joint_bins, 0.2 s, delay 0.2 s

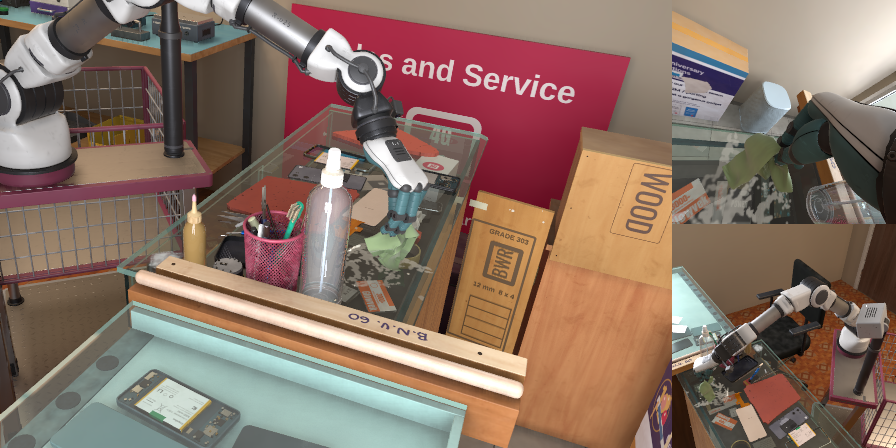R joints -40 46 6 67 -44 40 55, 897 408 988, 7 -7 -99, 97 26 5, 0, tips 13 42 126, 22 51 126, 4 50 127, -13 47 121. Camera 1604 -86 1441, -77 42 -48, 43 90 10

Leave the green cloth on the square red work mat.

128 131 125 130 126 123 131 0 128 128 128 128 128 128 128 128 128 128 128 128
